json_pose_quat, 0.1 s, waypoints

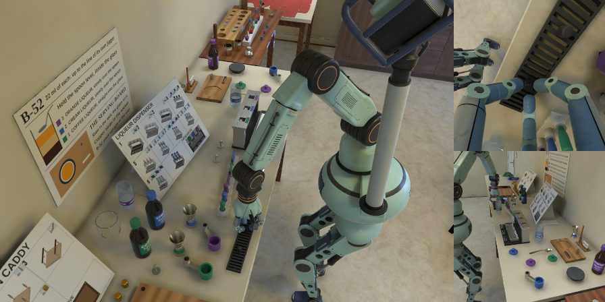R 305 345 39, -1 -1 -100, 100 -2 -1, 18, tips 0 -18 145, 14 8 144, -14 8 144. Base. Camera 167 1099 1094, 19 -71 -68, -96 -27 0
{"arm": {"position": [0.305, 0.345, 0.039], "rotation": [0.000, -0.716, -0.698, 0.005], "gripper": 0.018, "thumb": [0.000, -0.018, 0.145], "index": [0.014, 0.008, 0.144], "middle": [-0.014, 0.008, 0.144]}, "base": [0.000, 0.000, 0.000]}

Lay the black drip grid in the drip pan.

{"arm": {"position": [0.305, 0.345, 0.027], "rotation": [0.002, -0.716, -0.699, 0.001], "gripper": 0.025, "thumb": [0.000, -0.021, 0.146], "index": [0.017, 0.010, 0.146], "middle": [-0.018, 0.010, 0.146]}, "base": [0.001, -0.001, 0.001]}
